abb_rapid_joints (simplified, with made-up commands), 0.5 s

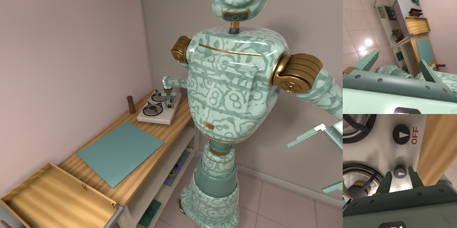R joints -35 -1 79 90 67 -100 -97, -126 -547 74, 1 0 -100, -71 70 -1, 45. L joints -35 45 68 140 -108 106 -27, 260 369 464, 53 -52 -67, -31 -85 41, 110. Torso joints 488. Base. Camera 686 335 842, -56 -59 -58, -70 71 -6
T_ROB_R: MoveAbsJ [-34.5,-1.0,79.5,89.8,67.0,-99.6,-96.9], v10, fine, tool0;
T_ROB_R: g_MoveTo 45.5;
T_ROB_L: MoveAbsJ [-34.7,45.2,67.8,139.5,-107.9,105.9,-26.8], v10, fine, tool0;
T_ROB_L: g_MoveTo 110.0;
Set_torso [488.3];
Set_base [0.0,0.0,0.0];

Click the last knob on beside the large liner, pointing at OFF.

T_ROB_R: MoveAbsJ [-35.7,-1.2,79.7,92.5,69.3,-102.3,-94.5], v30, fine, tool0;
T_ROB_L: MoveAbsJ [-34.8,45.2,67.8,139.5,-107.9,105.9,-26.9], v10, fine, tool0;
